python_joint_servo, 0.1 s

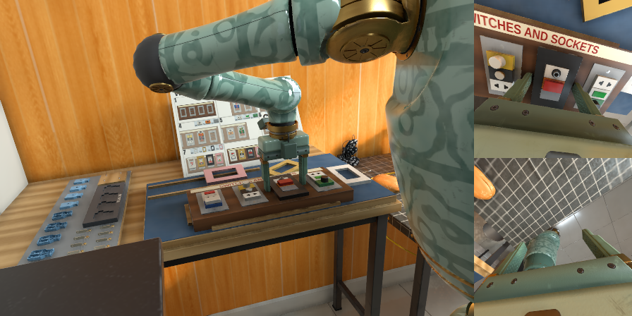R joints 74 47 -81 100 109 -105 85, 465 -242 113, 0 0 -100, 0 -100 0, 110. L joints 58 80 -84 129 90 -84 97, 302 348 65, 0 0 -100, 35 -94 0, 81. Torso joints 401. Base. Camera -437 347 408, 93 14 -34, 12 -99 -8
right.servo_j([1.295, 0.827, -1.412, 1.752, 1.896, -1.831, 1.490])
right.gripper.move(0.110)
left.servo_j([1.019, 1.403, -1.465, 2.249, 1.576, -1.471, 1.690])
left.gripper.move(0.081)
torso.move(0.401)
base.move(0.000, 0.000, 0.000)

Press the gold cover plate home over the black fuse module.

left.servo_j([1.030, 1.411, -1.456, 2.261, 1.599, -1.489, 1.690])
base.move(0.000, 0.000, 0.001)
